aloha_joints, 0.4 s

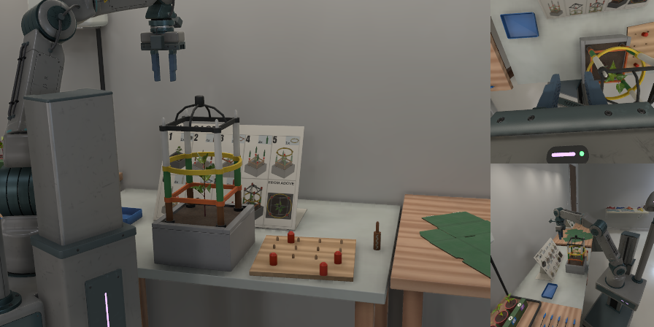R joints 45 24 -46 67 17 96 -24, 195 -489 1197, 0 -1 -100, -89 -45 0, 36. Torso joints 461. Base. Camera -1139 569 1367, 68 -69 -24, -72 -69 -3
[0.794, 0.412, -0.802, 1.167, 0.294, 1.669, -0.422, 0.32, 0.461, 0.000, 0.000, 0.000]

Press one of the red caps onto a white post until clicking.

[0.797, 0.412, -0.803, 1.169, 0.294, 1.667, -0.426, 0.32, 0.461, -0.078, 0.006, -0.165]
